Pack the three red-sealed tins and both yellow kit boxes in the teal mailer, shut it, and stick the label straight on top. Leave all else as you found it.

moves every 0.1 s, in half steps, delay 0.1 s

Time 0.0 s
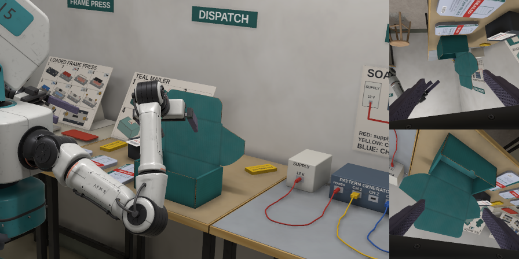C517 R490612626520556581402511516128e479637530 L399624693593525472529500596128e284658695

hold
R500496500 L500496500
R500488500e500488500 L500488500e500488500
R500476500e498476500 L500478500e500476498
R500466500e498466500 L500466500e498464498
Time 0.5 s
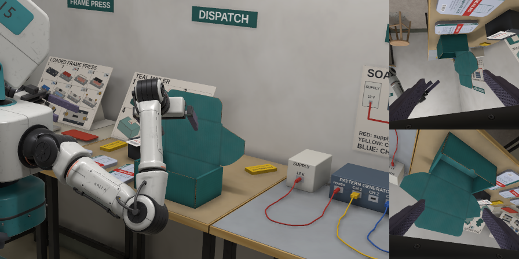C517 R490610626520556581402511516128e480636530 L399622693593525472529500596128e284657695

R500458500e500458500 L500458500e500458502
R500450500e504450502 L500448500e502454506
R500450500e504450502 L500450500e502454506
R500456500e502456500 L500456500e500458502
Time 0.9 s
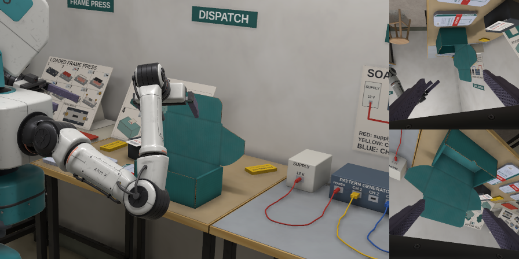C517 R490598626520556581402511516128e480624531 L399610692593526472529500596128e285645696

R500460500e500462500 L500460500e500462500
R500464500e498464500 L500462500e500462498
R500462500e498462500 L500462500e500462498
R500460500e500460500 L500460500e500460498
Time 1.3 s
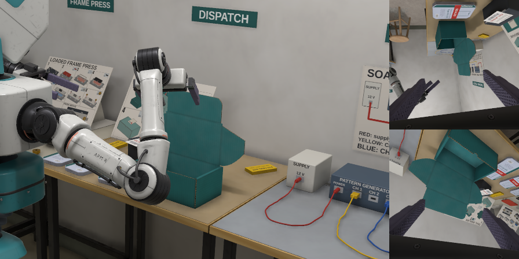C517 R490591626520556581402511516128e480617531 L399603693592526472529500596128e285638696

R500458500e500458500 L500460500e498458500
R500460500e500460500 L500460500e500460500
R500460500e500460500 L500460500e500460500
R500458500e500460500 L500458500e500460500
